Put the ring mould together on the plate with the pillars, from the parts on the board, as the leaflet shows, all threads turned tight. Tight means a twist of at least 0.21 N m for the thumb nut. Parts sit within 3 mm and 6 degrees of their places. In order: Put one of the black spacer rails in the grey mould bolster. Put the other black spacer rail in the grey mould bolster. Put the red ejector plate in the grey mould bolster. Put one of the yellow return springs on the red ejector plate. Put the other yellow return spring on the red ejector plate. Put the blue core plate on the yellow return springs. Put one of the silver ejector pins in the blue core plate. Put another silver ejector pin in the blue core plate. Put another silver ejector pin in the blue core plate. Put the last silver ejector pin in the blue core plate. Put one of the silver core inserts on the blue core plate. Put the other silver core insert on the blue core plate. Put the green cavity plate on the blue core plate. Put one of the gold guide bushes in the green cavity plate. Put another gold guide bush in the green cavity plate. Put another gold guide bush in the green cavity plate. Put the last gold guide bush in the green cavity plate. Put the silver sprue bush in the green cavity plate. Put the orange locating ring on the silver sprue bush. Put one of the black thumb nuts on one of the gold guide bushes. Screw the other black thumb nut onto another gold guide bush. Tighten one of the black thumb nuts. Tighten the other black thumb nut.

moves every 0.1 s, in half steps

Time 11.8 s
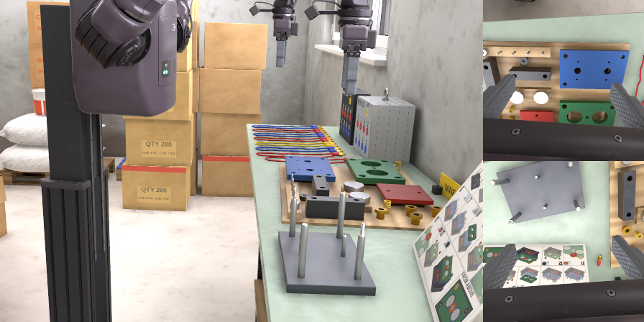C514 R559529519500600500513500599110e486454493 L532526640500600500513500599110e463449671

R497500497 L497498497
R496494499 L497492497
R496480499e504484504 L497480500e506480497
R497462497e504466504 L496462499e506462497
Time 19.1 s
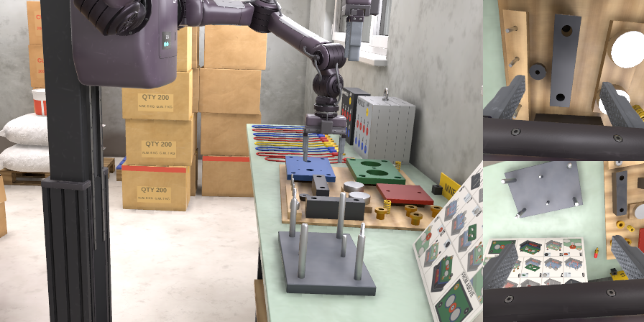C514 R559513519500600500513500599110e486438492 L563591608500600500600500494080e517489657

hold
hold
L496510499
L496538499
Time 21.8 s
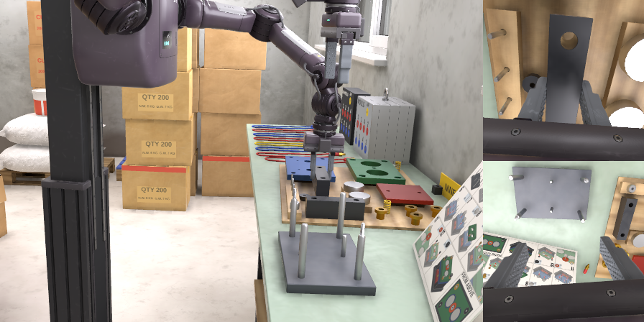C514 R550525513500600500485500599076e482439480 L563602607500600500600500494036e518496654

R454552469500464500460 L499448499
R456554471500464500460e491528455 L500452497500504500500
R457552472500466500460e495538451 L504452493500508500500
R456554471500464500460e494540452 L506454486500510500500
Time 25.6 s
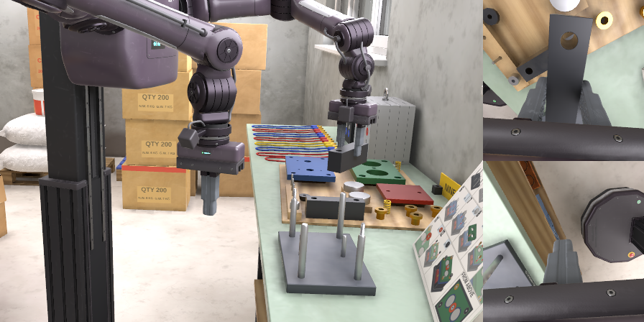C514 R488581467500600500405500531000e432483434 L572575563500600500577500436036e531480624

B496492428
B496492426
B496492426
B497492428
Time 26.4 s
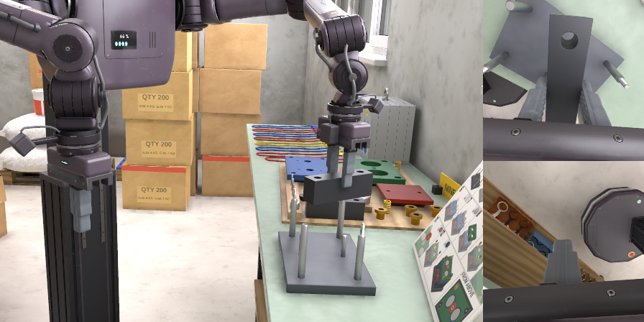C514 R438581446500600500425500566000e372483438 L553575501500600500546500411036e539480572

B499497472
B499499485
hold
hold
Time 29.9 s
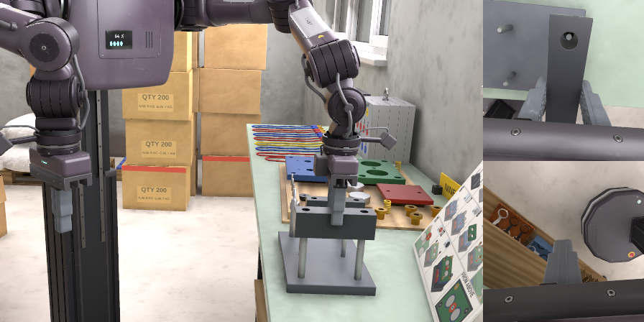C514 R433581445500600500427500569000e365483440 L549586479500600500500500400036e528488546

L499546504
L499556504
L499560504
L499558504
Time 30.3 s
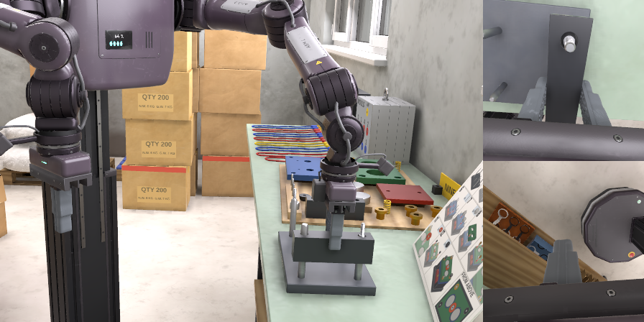C514 R433581445500600500427500569000e365483440 L549599479500600501500501400036e525497543

L499546504
L497530506
L497510506
hold
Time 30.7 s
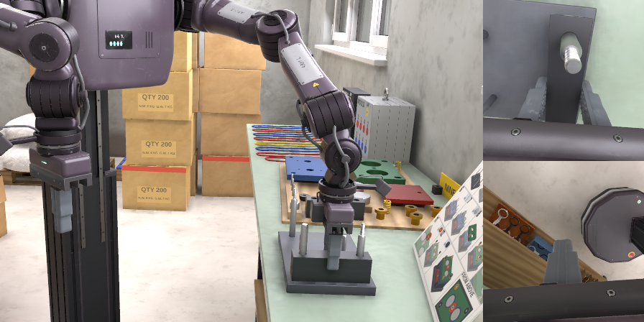C514 R433581445500600500427500569000e365483440 L549608479500600501500501400036e522503540

hold
L499498504500500500514
hold
hold
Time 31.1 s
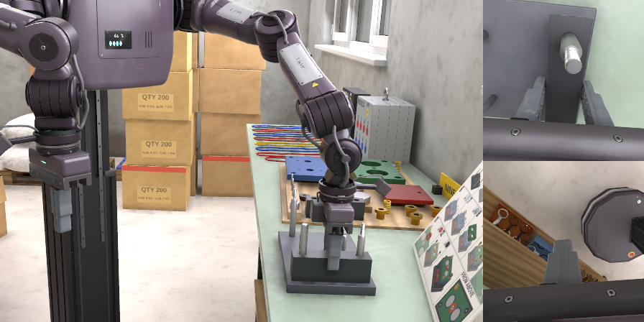C514 R433581445500600500427500569000e365483440 L549608479500600501500501400040e522503540

hold
hold
hold
hold
hold
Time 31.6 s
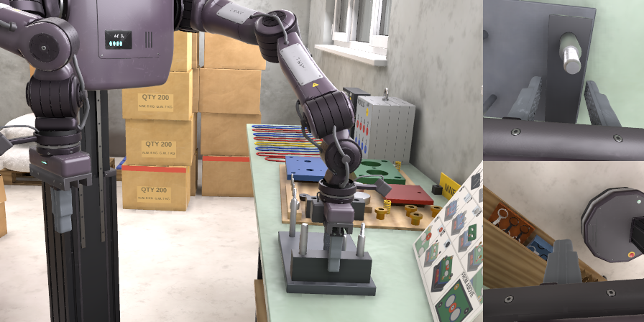C514 R433581445500600500427500569000e365483440 L549608479500600501500501400050e522503540

L499462507
L500428508499500499512
L506414525e540434536
L506422551e543434553
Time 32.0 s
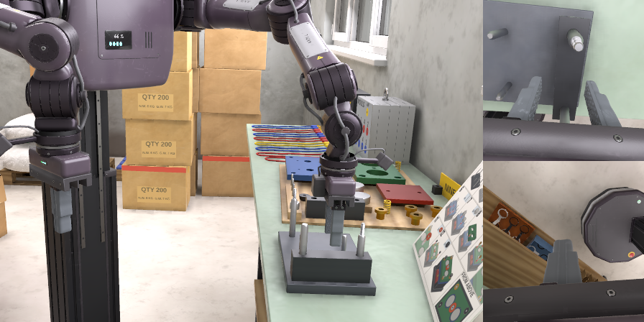C514 R433581445500600500427500569000e365483440 L549596480501600500500500400050e528493546

L512436576
L517452595500502503500
L519466606
L521474607
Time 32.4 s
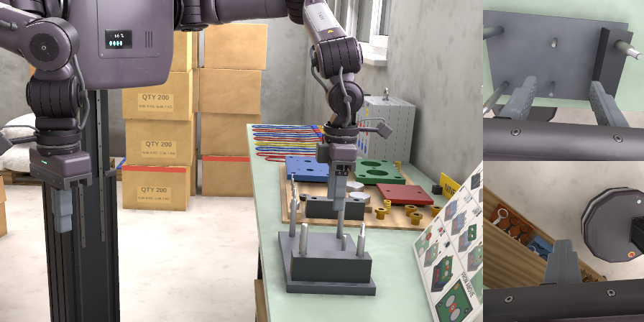C514 R433581445500600500427500569000e365482440 L553584502500600500499500400062e539483566

L519482606
L519488606500502500500
L519494609e508486589
L519498609
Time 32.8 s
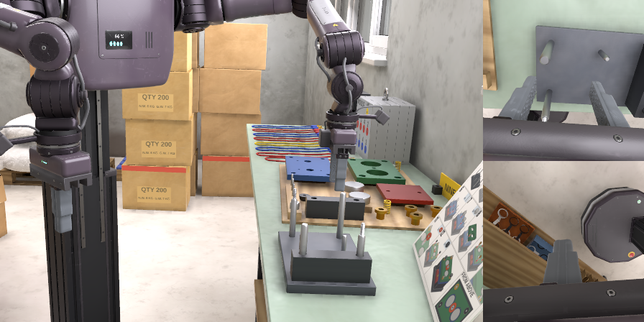C514 R433581445500600500427500569000e365483440 L558582525500600499498499400062e543479588

L518502607
L519506606e494520586
L521514607501502499500e488524586
L519520606e482522581
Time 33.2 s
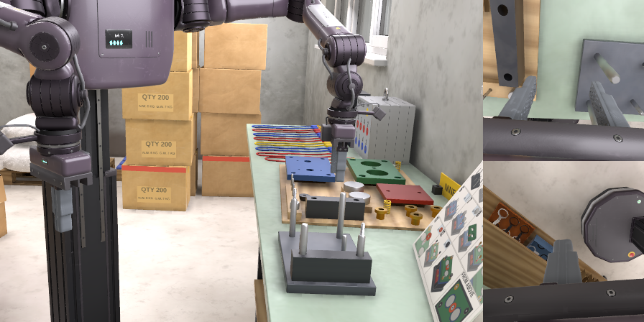C514 R433580445500600500427500569000e365482440 L563584549500600500497500400062e541481610

L518530602500502500500e478530577
L517538597e477532567
L514548580e482530544
L510552558e492524520
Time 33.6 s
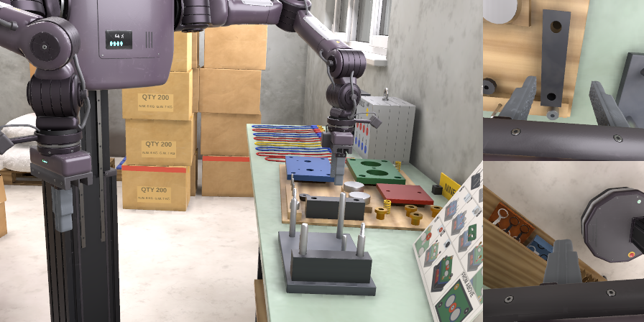C514 R433580445500600500427500569000e365483440 L566592566500600500496500400062e536488625

L506546531e499516501
L502534513
L499518504
hold
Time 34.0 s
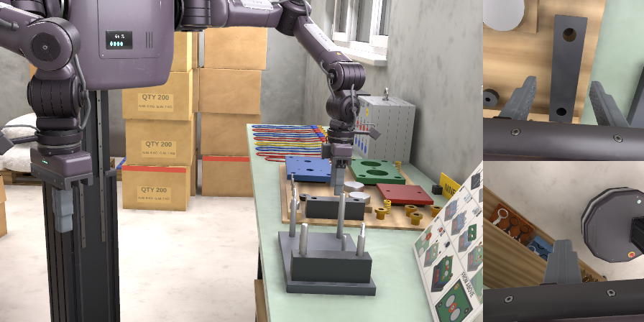C514 R433581445500600500427500569000e365483440 L567600570500600500496500400062e536490625

L496498501
hold
hold
hold
L499498499
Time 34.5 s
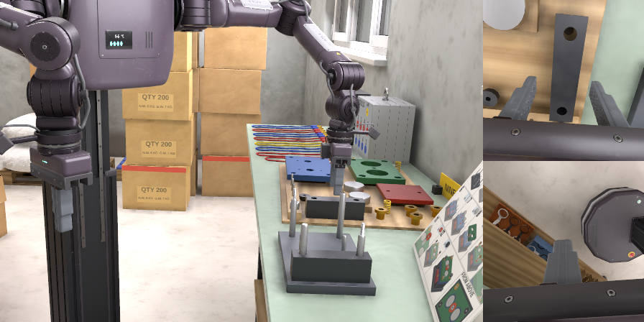C514 R433580445500600500427500569000e365483440 L567600570500600500496500400062e536490625

L499498496
hold
hold
hold
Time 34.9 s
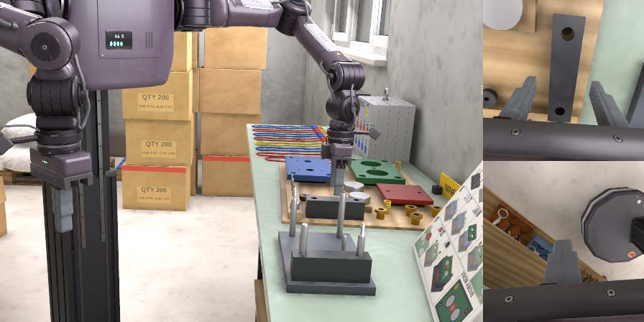C514 R433580445500600500427500569000e365483440 L567600570500600500496500400062e536490625

L499524501
L499546501
L499546501
L500534500e507518482
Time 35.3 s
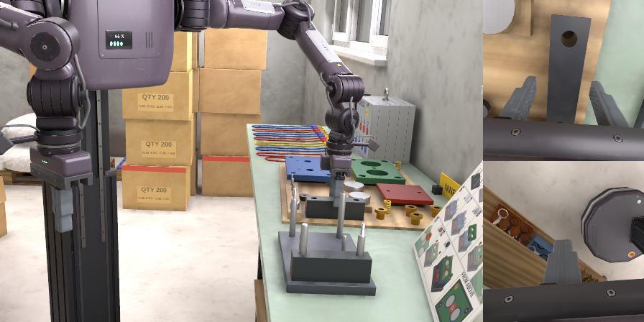C514 R433580445500600500427500569000e365483440 L567609570500600500496500400062e538493622

L497518500e503516491
Le501508496
L499496501
L499498501500500500464
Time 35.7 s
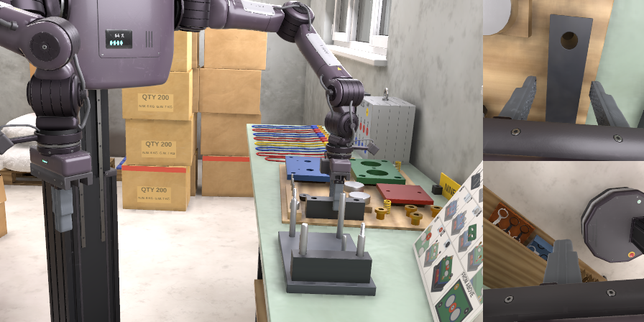C514 R433580445500600500427500569000e365482440 L567610570500600500496500400062e538494621

hold
hold
hold
hold
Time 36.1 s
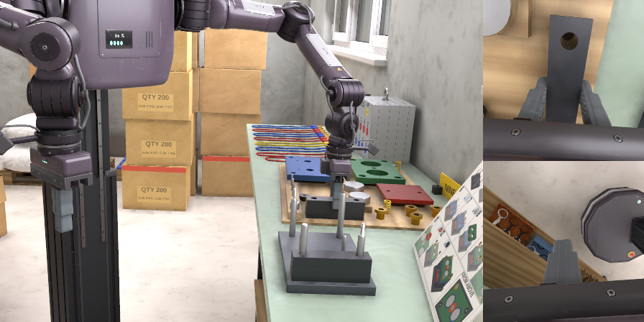C514 R433580445500600500427500569000e365482440 L567610570500600500496500400036e538495621

hold
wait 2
L499462501
L497426500
L494404489
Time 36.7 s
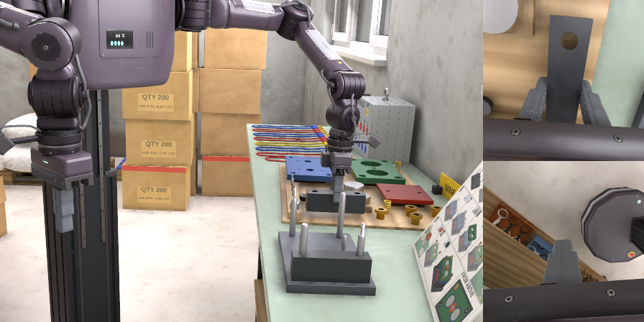C514 R434581445500600500427500569000e365482440 L567606570500600500496500400036e536492624

L487400476
L478410451
L468426430
L462440416500498500500
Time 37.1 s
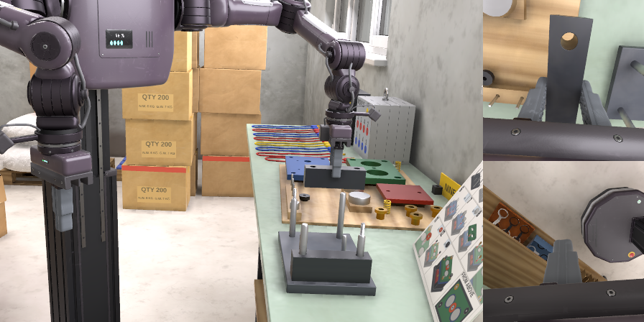C514 R433580445500600500427500569000e365482440 L563586561500600500496500400036e537489624

L459448410e525482438
L458454408500498500500e525478429
L458462411500498500500e522472421
L460470421500498500500e516472423
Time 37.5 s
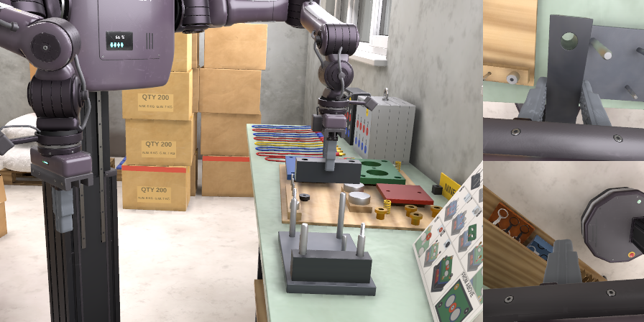C514 R433580445500600500427500569000e365483440 L555577541500600500499500400036e542484610

L467478431e511472429
L477490452e507480445
L486496469e504490465
L491500489e501498476
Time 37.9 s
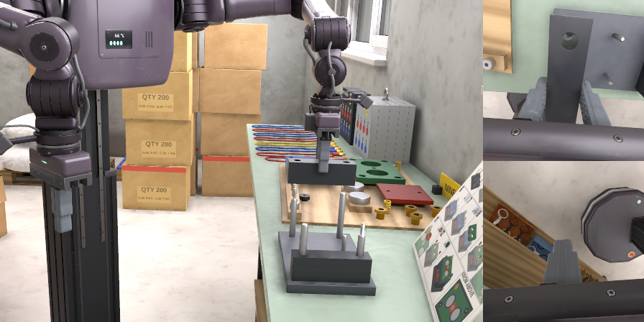C514 R433581445500600500427500569000e365482440 L549575529500600500499500400036e543480598

Le500498489
hold
L499494501
L499496501
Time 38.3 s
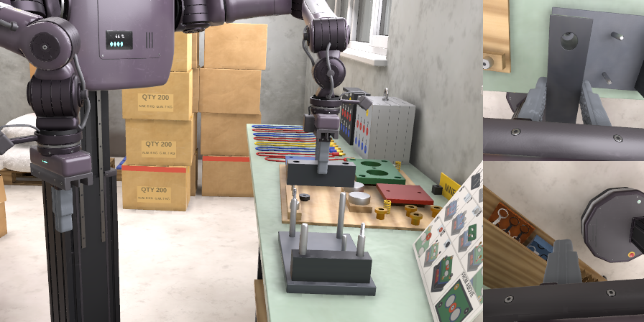C514 R433580445500600500427500569000e365483440 L549575529500600500499500400036e543480598

L499508501
L500520503500498500500
L499526504
L499524504
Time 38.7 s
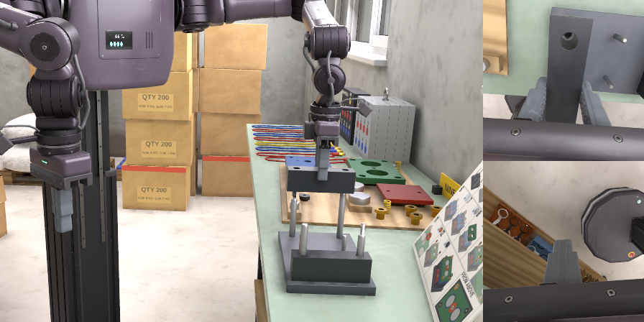C514 R433581445500600500427500569000e365483440 L549580529500600500500500400036e543482597

L497522503
L499522501
L499526501
L499534501
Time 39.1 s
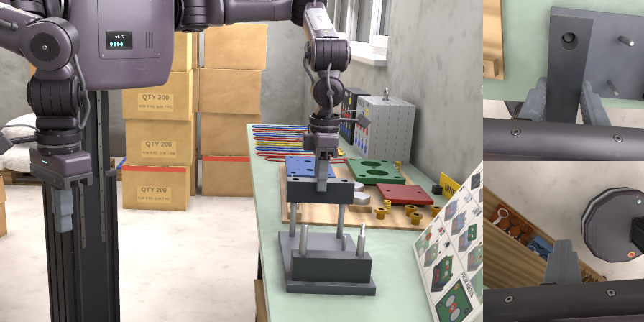C514 R433580445500600500427500569000e365483440 L549587529500600500500500400036e544485595

L499546501
L499556501
L497560503
L497558503e500526475
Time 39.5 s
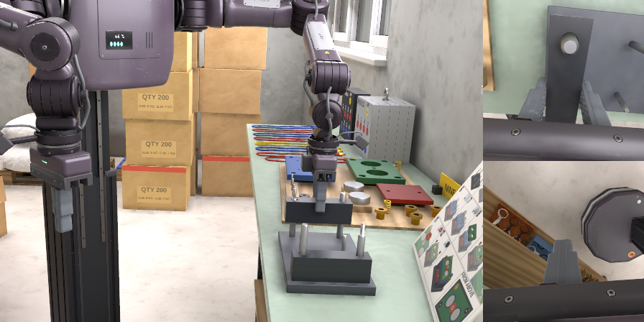C514 R433581445500600500427500569000e365483440 L549599529500600500500500400036e544491592

L497546503e500522475
L499528501e498516484
L499510501e500508486
hold
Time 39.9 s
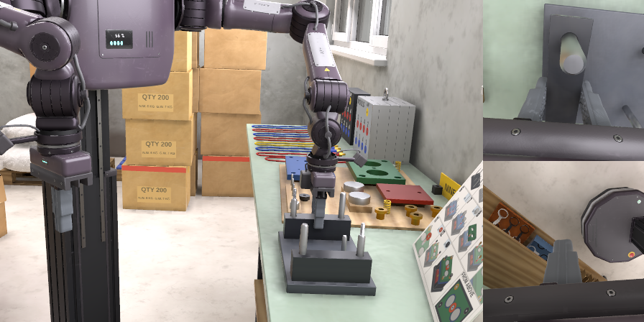C514 R433581445500600500427500569000e365482440 L549608529500600500500500400036e544494589

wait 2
L499494501
hold
L499498501499500501514
hold
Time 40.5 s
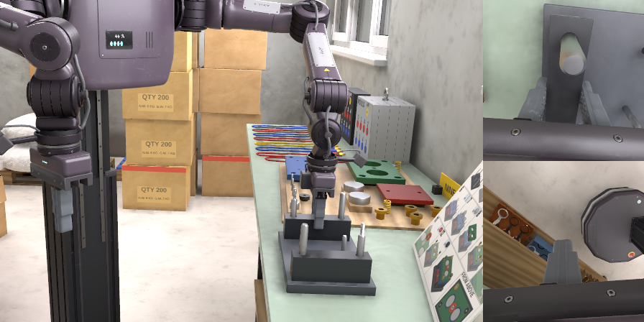C514 R433580445500600500427500569000e365483440 L549608529499600500500500400036e544494589

hold
hold
hold
hold
hold
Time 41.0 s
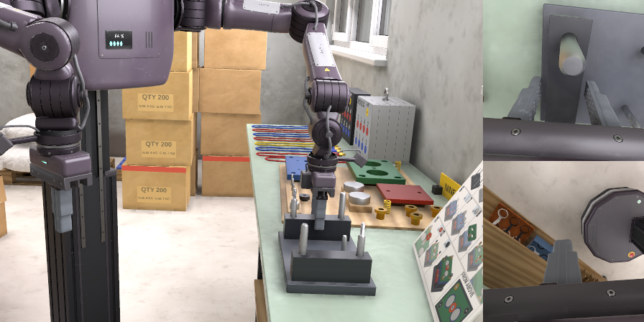C514 R433581445500600500427500569000e365483440 L549608529499600500500500400050e544494589

hold
hold
hold
L499500504
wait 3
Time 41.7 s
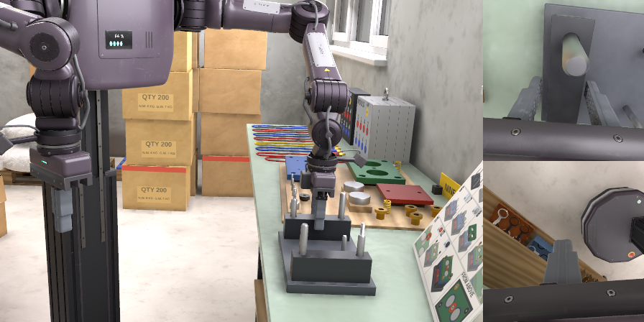C514 R433581445500600500427500569000e365483440 L549608529499600500500500400050e544494589

L499474501
L499450501
L499442501
L499452504
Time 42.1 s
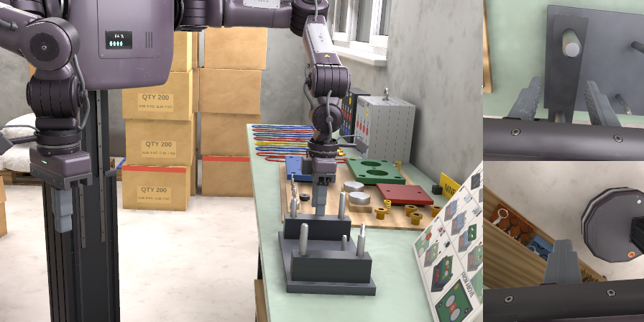C514 R433581445500600500427500569000e365483440 L549600529499600499500499400050e544491592

hold
L499498501
L499506501
hold
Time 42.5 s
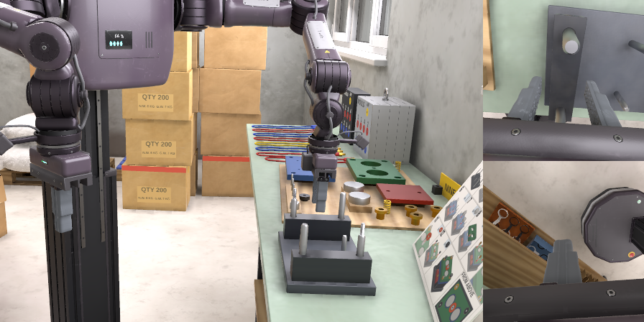C514 R433581445500600500427500569000e365483440 L549597529499600500500500400050e544490593

hold
hold
B500501503
B501504511
B502509522
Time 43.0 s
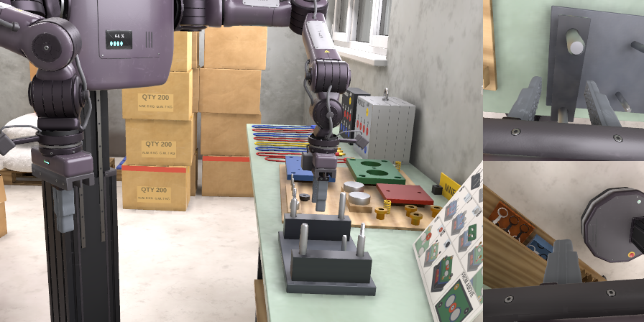C514 R435581445501600500426500568000e367483440 L550597531499600500501500400050e544490595

B503514533
B504518544
B505522553
B505525561
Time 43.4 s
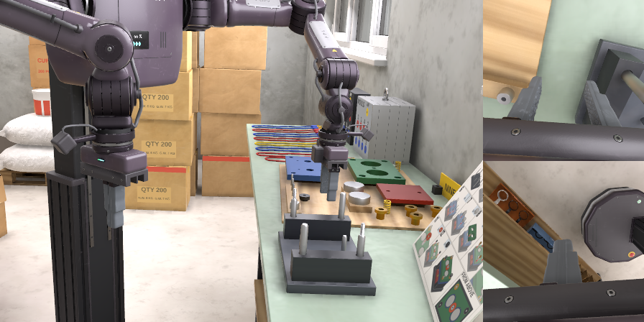C514 R456581453500600500418500558000e390483439 L559597553499600500514500401050e545490616

B505527567
B505529572
B505531576
B506532578
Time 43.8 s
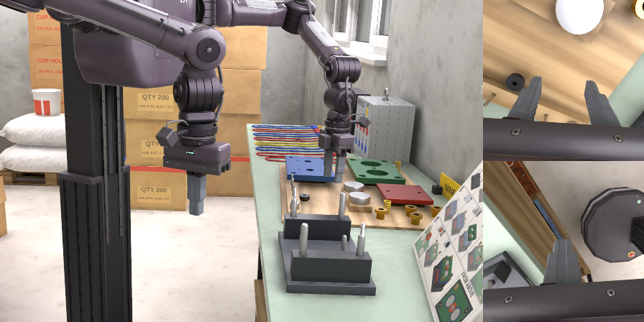C514 R489581472500600500408500539000e427483444 L568597591499600500535500406050e541490650

B506531577
B505530575
B505529572
B505527566
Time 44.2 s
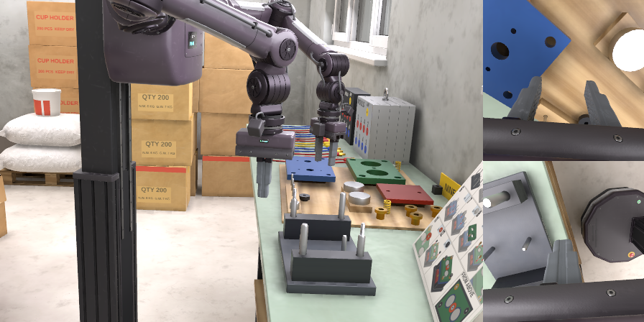C514 R519581500500600500401500516000e465483458 L568597634499600499556500417050e528490685

B505524559
B504521550
B503517541
B503512531
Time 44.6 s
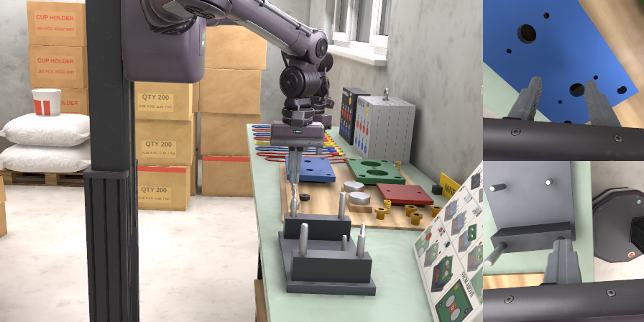C514 R534580521500600500400500502000e488483472 L563597661500600499567499426050e515490706

B502507520
B501503508
hold
hold
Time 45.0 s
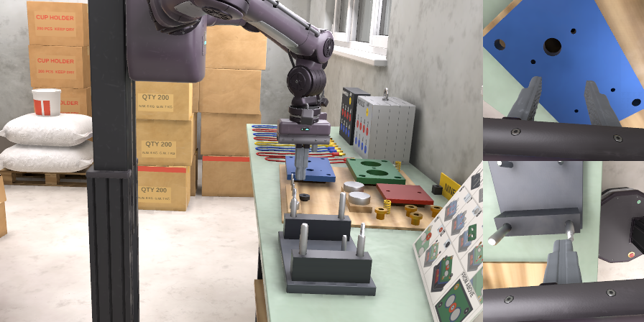C514 R538580528500600500400500497000e493483476 L561597669500600499571500429050e511490711

hold
hold
hold
R529506522500500494500 L522494486496492496460
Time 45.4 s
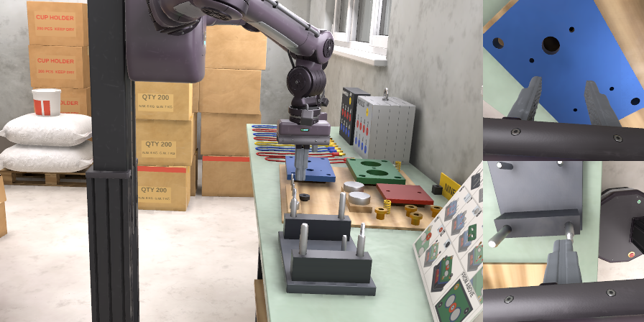C514 R538581528500600500400500497000e493483476 L561597669500600499571500429050e512490711

R560516542501502487500 L548488466491484489460
R584522557500504483500e575510543 L570486454487478485460
R598526565500504480500 L583486447486474483500
R603526573500502477500 L589484441486472480460
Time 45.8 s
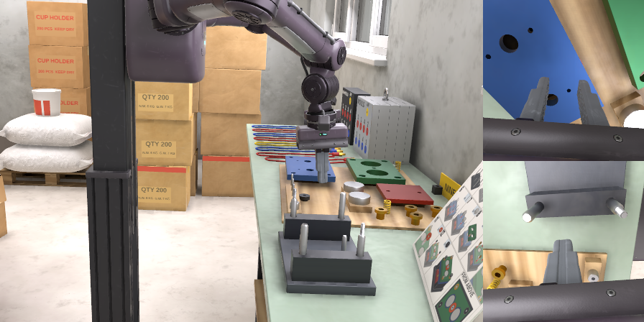C514 R552584537510600500400510499000e508484485 L572595661508599493579489440033e515492707

R603524573501502476500 L589484441487470479500
R601524571501504476500 L590486443488470477500
R603524570500504477500e569520581 L589488444490470476500e533516452
R604524571500504477500e562522586 L590490443491470475500
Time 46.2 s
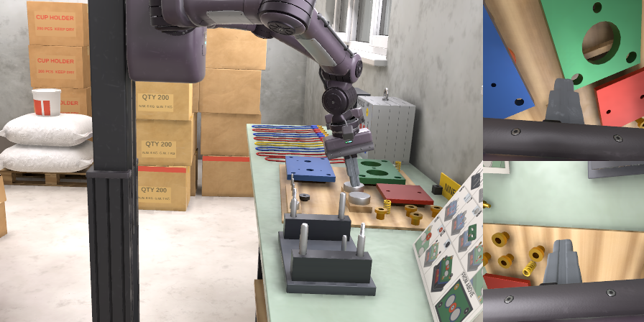C514 R575591553526597500403526501000e524488500 L593593648526596487587471460000e522495698

R604524571500502477500e553528586 L591494444491470475500
R603524570500502477500e545532591 L590500445494470475500
R604524568498504476500 L586504447496472476500
R601522565498504476500 L577512453497474477500
